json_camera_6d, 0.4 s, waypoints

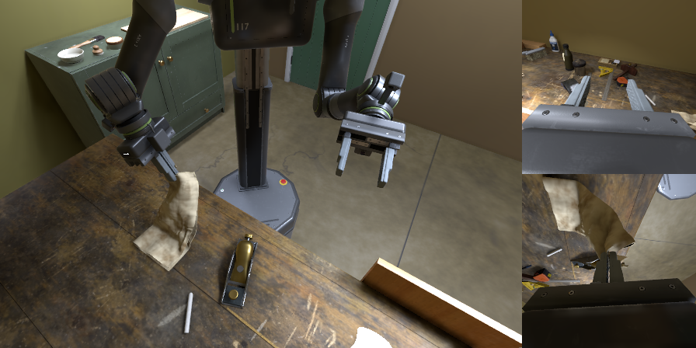R -205 1 601, 32 73 60, 34 -68 65, 2. L 172 -1 449, -36 79 -50, -93 -28 23, 60. Camera 618, 2 -67 -74
{"right": {"position": [-0.205, 0.001, 0.601], "rotation": [-0.883, 0.007, 0.469, 0.339, -0.681, 0.649], "gripper": 0.002}, "left": {"position": [0.172, -0.001, 0.449], "rotation": [-0.044, -0.545, -0.837, -0.932, -0.280, 0.231], "gripper": 0.060}}

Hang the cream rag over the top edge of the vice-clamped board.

{"right": {"position": [-0.188, -0.020, 0.481], "rotation": [-0.906, 0.343, 0.247, -0.011, -0.604, 0.797], "gripper": 0.000}, "left": {"position": [0.173, -0.001, 0.449], "rotation": [-0.044, -0.545, -0.837, -0.932, -0.280, 0.231], "gripper": 0.056}}
